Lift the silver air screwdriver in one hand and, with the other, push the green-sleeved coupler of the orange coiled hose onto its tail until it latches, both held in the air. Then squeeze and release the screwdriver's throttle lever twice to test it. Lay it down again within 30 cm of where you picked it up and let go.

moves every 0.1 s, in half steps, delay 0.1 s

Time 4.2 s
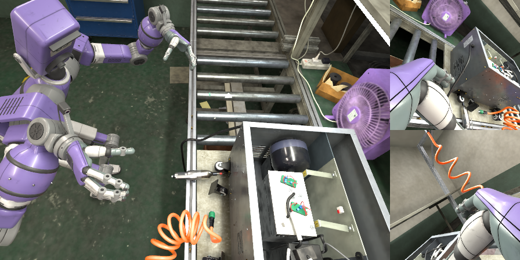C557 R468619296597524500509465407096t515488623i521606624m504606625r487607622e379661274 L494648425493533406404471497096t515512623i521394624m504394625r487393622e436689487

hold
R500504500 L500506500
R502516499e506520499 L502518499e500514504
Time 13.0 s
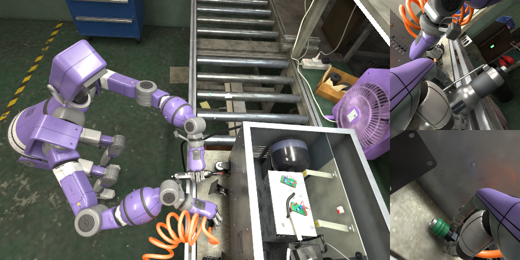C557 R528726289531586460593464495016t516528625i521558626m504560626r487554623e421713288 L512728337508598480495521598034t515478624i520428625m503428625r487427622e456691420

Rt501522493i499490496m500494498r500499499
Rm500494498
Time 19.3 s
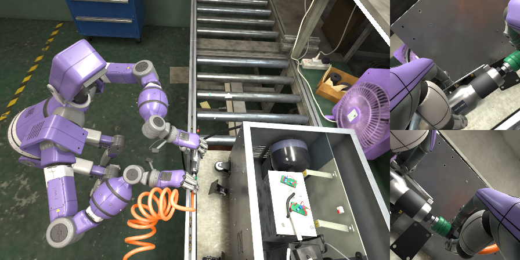C557 R509704316573565480566425499011t515532624i520558625m504559626r487557622e401712279 L512706352534594500407534512034t516478624i521429625m504429625r487428622e456671430

hold
hold
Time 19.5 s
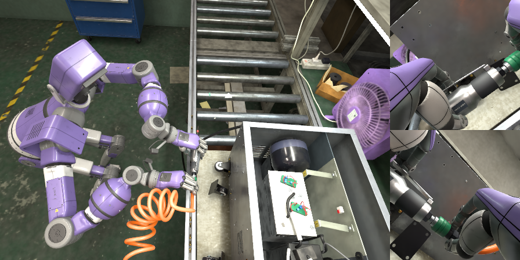C557 R509704316573565480566425499011t515532624i520558625m504559626r488557622e400711279 L512706352534594500407534512034t516478624i521429625m504429625r488429621e456671430

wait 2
R501498502t501516495i500493497m501497498r500499499
R501498506499500498500t500501499i501506500m500508500r500510500
R500500504501496493500t500484501i500517501m500516500r500518500
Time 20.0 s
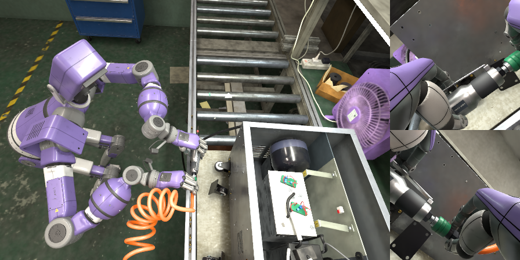C557 R509704316573565480566425499011t515532624i520558625m504559626r487557622e401711279 L512706352534594500407534512034t516478624i521429625m504429625r488429621e456671430

R497500504506492489500t500477501i500520501m500519500r500522500
R498500505507490486500t500477500i500520500m500516500
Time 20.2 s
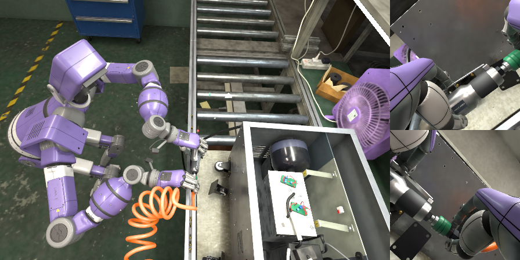C557 R509704316575564481565424500022t515529624i521565625m504567626r487567622e400712279 L513706352534594500407534512034t516478624i521429625m504429625r488429621e456671430

R499502512507488486500t500489499m500511499r500511499
R500502518507488486500i500505499
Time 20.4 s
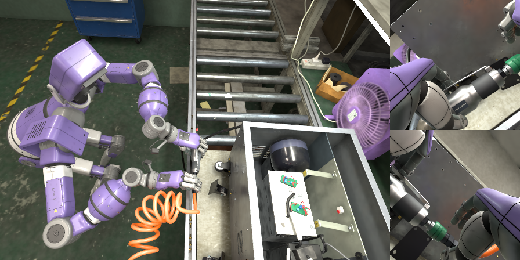C557 R509704317578560485561421500052t515512625i521579626m504579626r487580622e398712279 L513706352534594500407534512034t515478624i521429625m504429625r488429621e456671430

R499502522507488488500e493516503
R500502529507488488500m500501500e499524507
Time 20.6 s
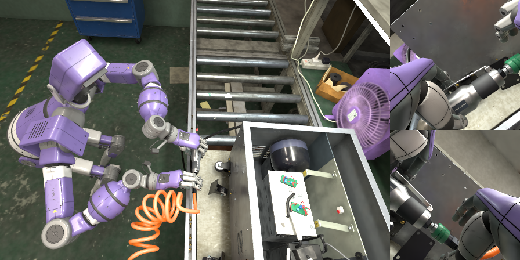C557 R509704319582557490557418501060t515509624i521584625m504584625r487584622e397714279 L513706352534594500407534512034t515478624i521429625m504429625r488429621e456671430

R501504530507488486500t500501500e501532513
R501504535507488486500
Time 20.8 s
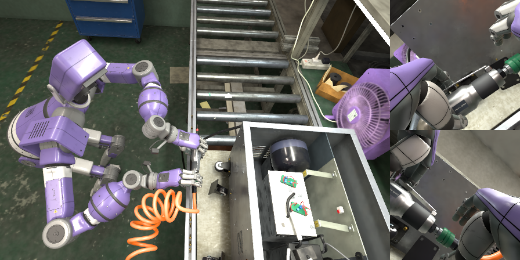C557 R510704322584553495554416501061t515508624i521584625m504585625r487585622e397716279 L513706352534594500407534512034t515478624i521429625m504429625r488429621e456671430

R502502537507488486500
R503502543507488486500
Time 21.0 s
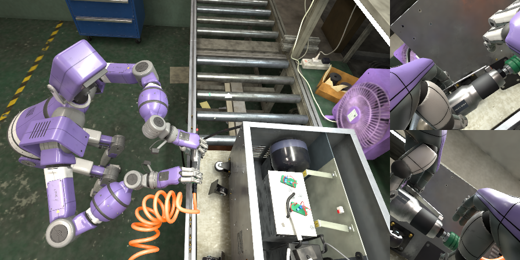C557 R510705325587549500549413501060t515509624i521584625m504585625r487585622e397720281 L513706352534594500407534512034t515478624i521429625m504429625r488429621e456671430

R502502547507488486500
R502502546507488486500
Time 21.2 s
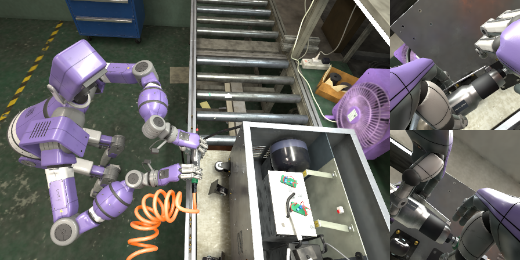C557 R510705330589545504545411501060t515509624i521584625m504585625r487585622e398725284 L513706352534594500407534512034t515478624i521429625m504429625r488429621e456671430

R501502539507488486500
R502502528507488486500
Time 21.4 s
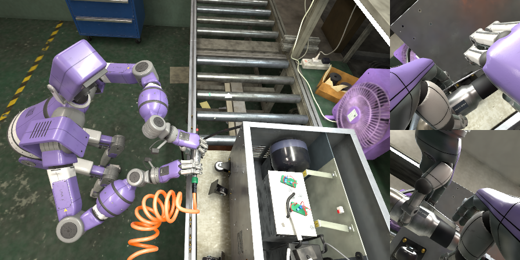C557 R511705335591540509540409501060t515509624i521584625m504585625r487585622e399730287 L513706352534594500407534512034t515478624i521429625m504429625r488429621e456671430

R501502517507490486500 Lt498463487r500505499
R499502507505494491500
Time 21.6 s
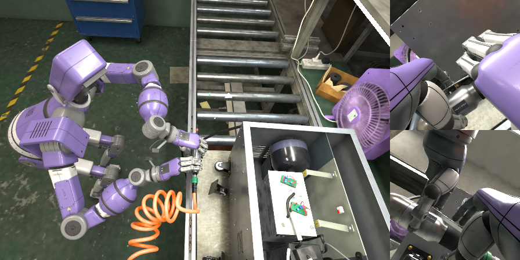C557 R511705338592536514536407500060t515509624i521584625m504585625r487585622e399735290 L513706352534594500407534512034t515478624i521429625m504429625r488429621e456671430

R499500503
hold
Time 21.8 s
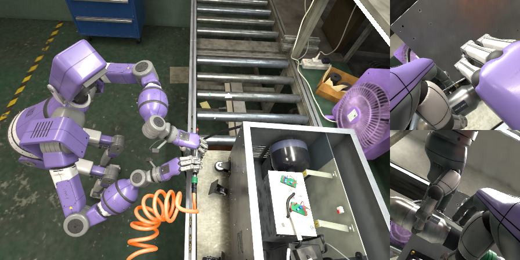C557 R511705339593532517532405499060t515509624i521584625m504585625r487585622e399739293 L513706352534594500407534512034t515479624i521429625m504429625r487429621e456671430

hold
hold
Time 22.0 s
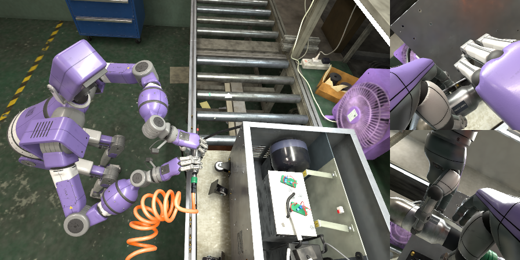C557 R511705339593532517532405499060t515509624i521584625m504585625r487585622e399739293 L513706352534594500407534512034t514479624i521429625m504429625r487429621e456671430

Rt500504500i500497500m500497500r500497500
Rt500509500i500491500m500492500r500492500
Rt500513500i500488500m500488500r500488500
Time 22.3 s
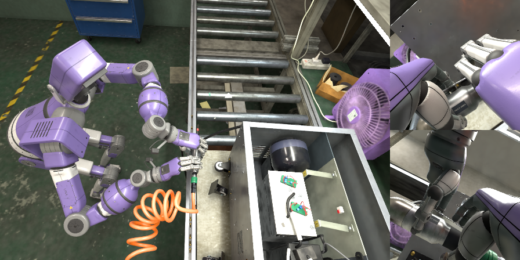C557 R511705339593532517532405499056t515511624i521583625m504583625r487583622e399739293 L513706352534594500407534512034t514479624i521429625m504429625r487429621e456671430

Rt500511500i500488500m500488500r500488500
Rt500510500i500501500m500489500r500489500 Lt501462486i500520494
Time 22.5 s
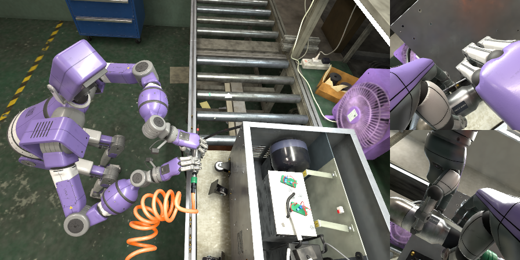C557 R511705339593532517532405499042t515518624i521576625m504575625r487575622e399739293 L513706352534594500407534512035t514479624i521429625m504429625r487429621e456671430

Rt500509498i500494499m500500499r500498500
Rt501522494i500487497m500498498r500500499
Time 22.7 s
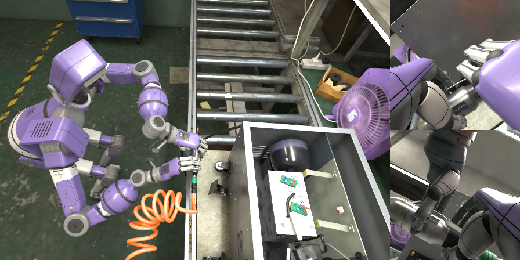C557 R511705339593532517532405499041t515519625i521576625m504572626r487570622e399739293 L513706352534594500407534512034t514479624i521429625m504429625r487429621e456671430

Rt503533490i499480496m501494497r500502500
Rt503530491i499482496m501492498r501494499
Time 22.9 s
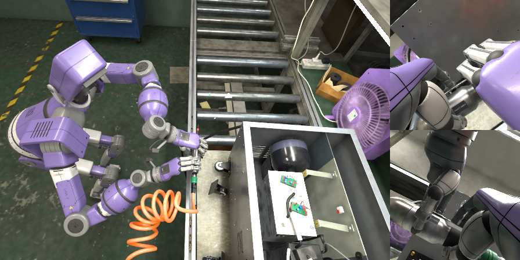C557 R511705339593532517532405499037t515522624i521574625m504573625r487572621e399739293 L513706352534594500407534511034t514479624i521429625m504429625r487429621e456671430

Rt503531490i499480495m500489497
Rt503531490
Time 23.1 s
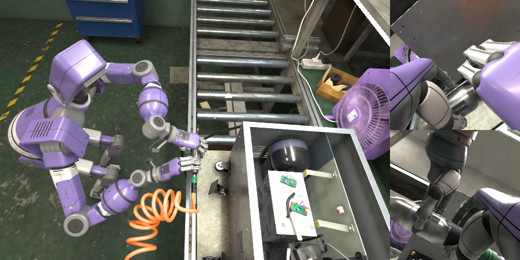C557 R511705339593532517532405499036t515522624i521573625m504573625r488572622e399739293 L513706352534594500407534511034t514479624i521429625m504429625r487429621e456671430

Rt503532489
Rm501491498r500494498
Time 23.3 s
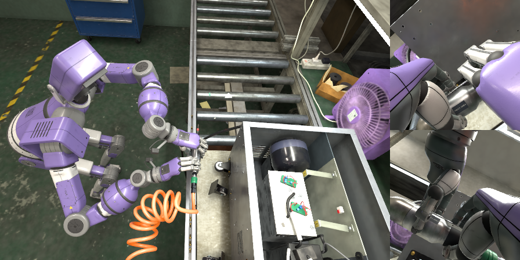C557 R511705339593532517532405499035t515521624i521572625m504572625r488571622e399739293 L513706352534594500407534512034t514479624i521429625m504429625r487429621e456671430

hold
hold
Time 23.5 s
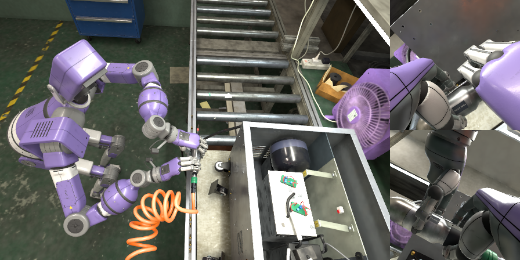C557 R511705339593532517533405499035t515522624i521572625m504572625r487571621e399739293 L513706352534594500407534512034t514479624i521429625m504429625r487429621e456671430

hold
R498498501
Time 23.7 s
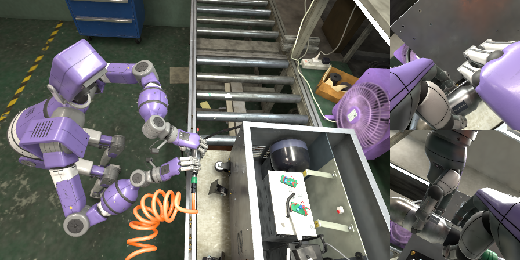C557 R511705339593532517533405499035t515521624i521572625m504572625r487571621e399739293 L513706352534594500407534512034t514479624i521429625m504429625r487428621e456671430

hold
hold
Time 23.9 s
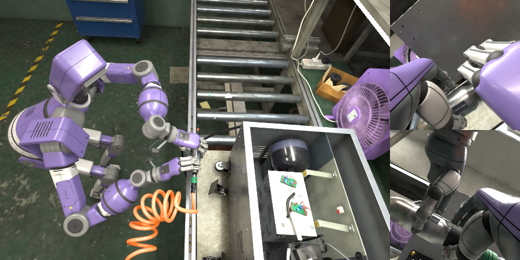C557 R511705339593532517533405499035t515521624i521572625m504572625r487571621e399739293 L513706352534594500407534512034t514479624i521429625m504429625r487428621e456671430

hold
hold
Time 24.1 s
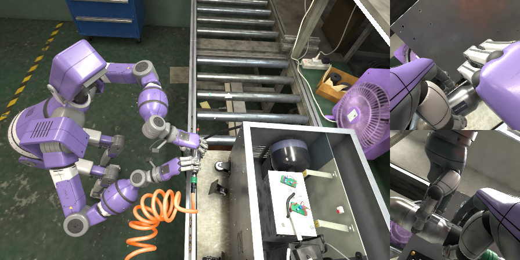C557 R511705339593532517533405499035t515521624i521572625m504572625r487571621e399739293 L513706352534594500407534512034t514479624i521429625m504429625r487428621e456671430

Rt503530491i500483496r500495499
Rt501514497i500492499m500496499r500498500
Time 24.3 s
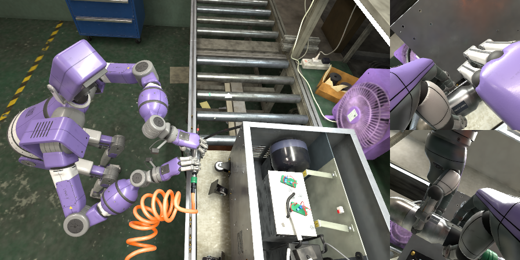C557 R511705339593532517533405499035t515521624i521572625m504572625r487571621e399739293 L513706352534594500407534512034t514479624i521429625m504429625r487428621e456671430

Rt500499500i499500500m500501500r500501500
Ri500501500m500501500
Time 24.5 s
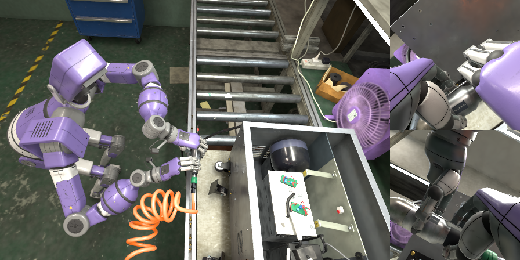C557 R511705339593532517532405499037t515521624i521573625m504572625r487571622e399739293 L513706352534594500407534512034t514479624i521429625m504429625r487428621e456671430

Rt500499500i500501500m500502500r500502500
Ri500500499m500502500r500503500 Lt502462486m500510497
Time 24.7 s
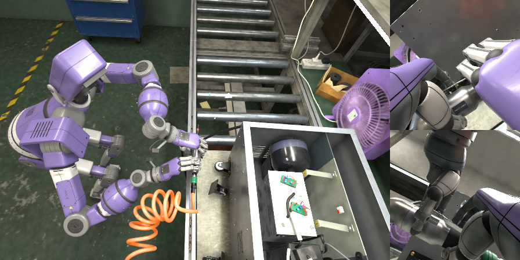C557 R511705339593532517532405499042t515518624i521576626m504574625r487572621e399739293 L513706352534594500407534512034t514479624i521429625m504429625r487429621e456671430

Rt500498500i500502500m500504500r500504500
Rt500495500i500505500m500505500r500506500
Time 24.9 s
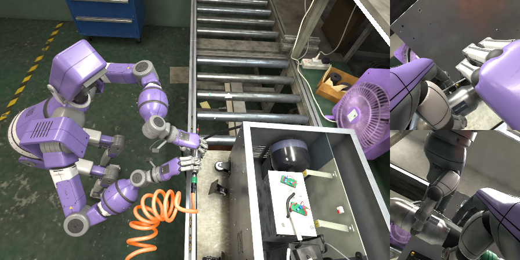C557 R511705339593532517532405499043t515518624i521577625m504575625r487574622e399739293 L513706352534594500407534512034t514479624i521429625m504429625r487429621e456671430

Rm500503500
Rt500498500i500502500
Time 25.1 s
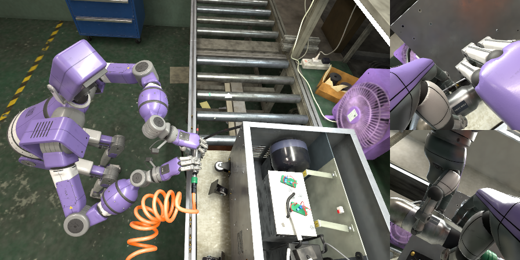C557 R511705339593532517532405499049t515515624i521580625m504578625r487577621e399739293 L513706352534594500407534512034t515479624i521429625m503429625r487429621e456671430

Rt500501500i500499500
Ri500498500
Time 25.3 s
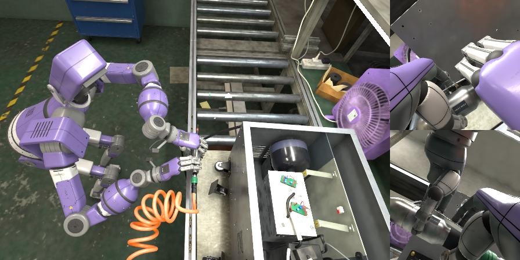C557 R511705339593532517532405499051t515513624i521581625m504579625r487579621e399739293 L513706352534594500407534512034t515479624i521429625m503429625r487429621e456671430

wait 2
Rt500504500i500496500m500496500r500496500
Rt500510500i500491500m500490500r500491500
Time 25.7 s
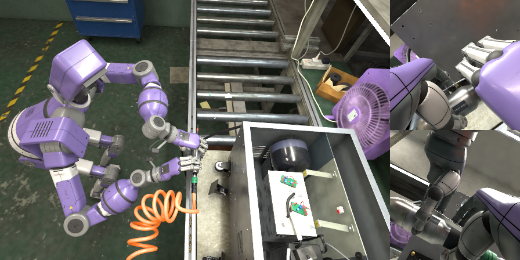C557 R511705339593532517532405499049t515515624i521579625m504579625r487579621e399739293 L513706352534594500407534512034t515479624i521429625m503429625r487429621e456671430

Rt500512500i500488500m500488500r500488500
Rt500504499i500498499m500501499r500497500
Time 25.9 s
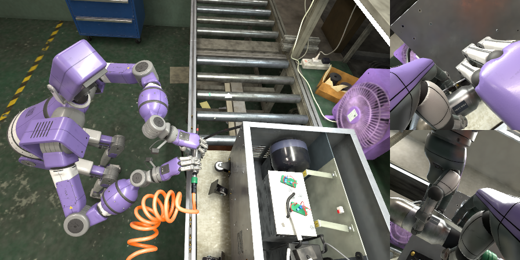C557 R511705339593532517532405499042t515518625i521577626m504574626r487575622e399739293 L513706352534594500407534512035t515479624i521429625m503429625r487429621e456671430

Rt501517496i500493498m500500498
Rt502530491i500486496m500496497
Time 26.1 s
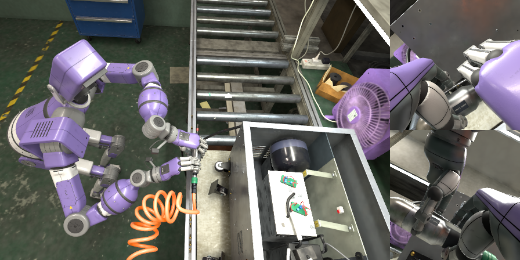C557 R511705339593532517532405499040t515518625i521574626m504572626r487570622e399739293 L513706352534594500407534512035t515479624i521429625m503429625r487429621e456671430

Rt503532490i500482496m500492498r501496499
Rt503532489i499480495m500488497r501493498
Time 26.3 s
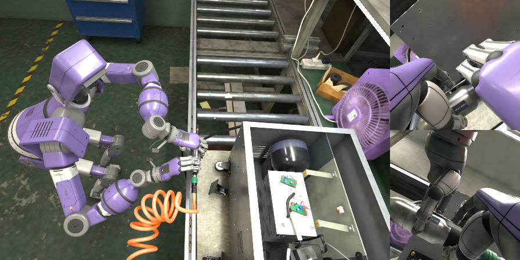C557 R511705339593532517532405499037t515522624i521574625m504574625r487573622e399739293 L513706352534594500407534512034t515479624i521429625m503429625r487429621e456671430

hold
hold
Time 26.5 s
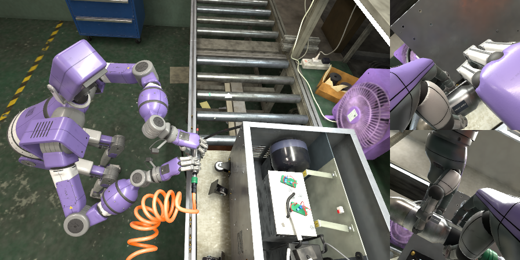C557 R511705339593532517532405499036t515522624i521573625m504573625r487572622e399739293 L513706352534594500407534512034t515479624i521429625m503429625r487429621e456671430

hold
hold
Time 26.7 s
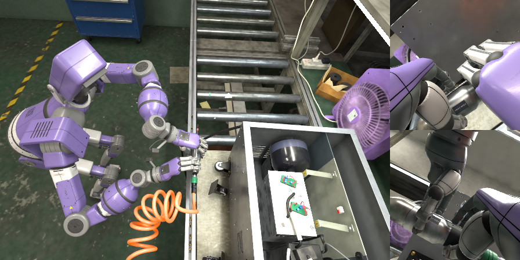C557 R511705339593532517532405499035t515522624i520573625m504572625r487572621e399739293 L513706352534594500407534512034t515479624i521429625m503429625r487429621e456671430

hold
hold
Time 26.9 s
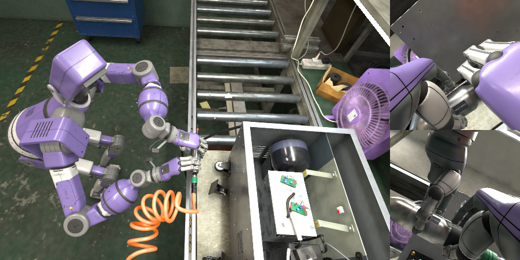C557 R511705339593532517533405499035t515522624i520573625m504572625r487572621e399739293 L513706352534594500407534512034t515479624i521429625m503429625r487429621e456671430

hold
hold
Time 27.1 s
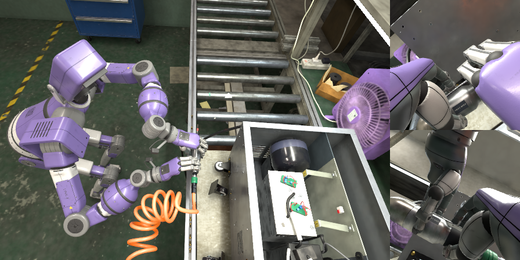C557 R511705339593532517533405499035t515522624i520573625m504572625r487572621e399739293 L513706352534594500407534512034t515479624i521429625m503429625r487429621e456671430

hold
hold
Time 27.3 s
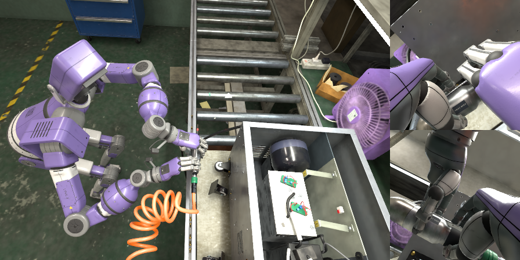C557 R511705339593532517533405499035t515522624i520573625m504572625r487572621e399739293 L513706352534594500407534512034t515479624i521429625m503429625r487429621e456671430

hold
hold
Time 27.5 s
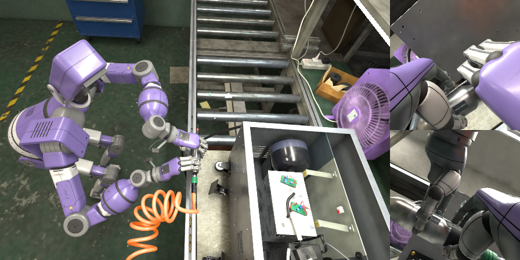C557 R511705339593532517533405499035t515522624i520573625m504572625r487572621e399739293 L513706352534594500407534512034t515479624i521429625m503429625r487429621e456671430

hold
hold
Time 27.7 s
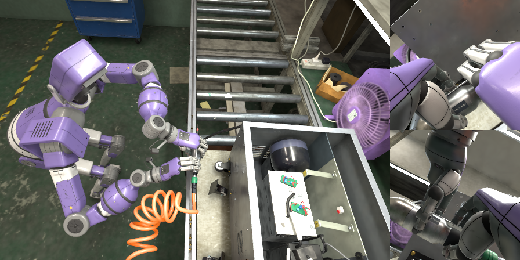C557 R511705339593532517533405499035t515522624i520573625m504572625r487572621e399739293 L513706352534594500407534512034t515479624i521429625m503429625r487429621e456671430

hold
hold
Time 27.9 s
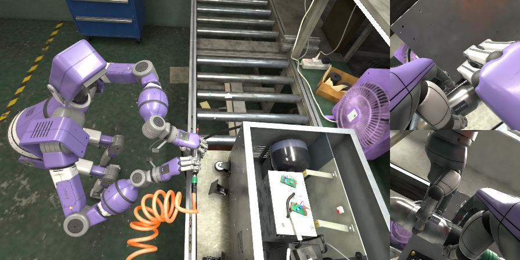C557 R511705339593532517533405499035t515522624i520573625m504572625r487572621e399739293 L513706352534594500407534512034t515479624i521429625m503429625r487429621e456671430

hold
hold
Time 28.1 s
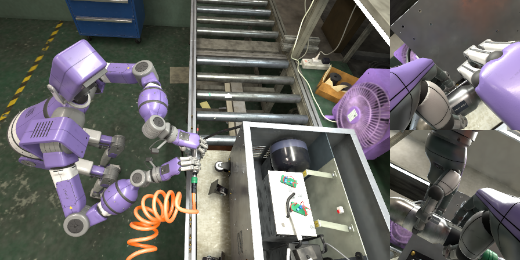C557 R511705339593532517533405499035t515522624i520573625m504572625r487572621e399739293 L513706352534594500407534512034t515479624i521429625m503429625r487429621e456671430

hold
hold
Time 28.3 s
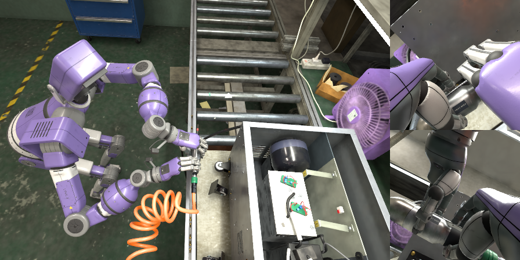C557 R511705339593532517533405499035t515522624i520573625m504572625r487572621e399739293 L513706352534594500407534512034t515479624i521429625m503429625r487429621e456671430

hold
hold
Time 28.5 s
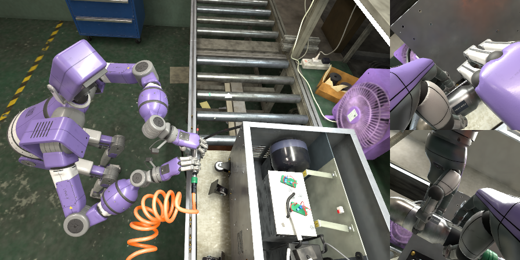C557 R511705339593532517533405499035t515522624i520573625m504572625r487572621e399739293 L513706352534594500407534512034t515479624i521429625m503429625r487429621e456671430

hold
Li499521493m501510497
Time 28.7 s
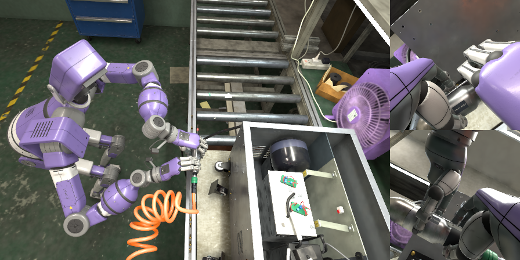C557 R511705339593532517533405499035t515522624i520573625m504572625r487572621e399739293 L513706352534594500407534512034t515479624i521429625m503429625r487429621e456671430

hold
hold
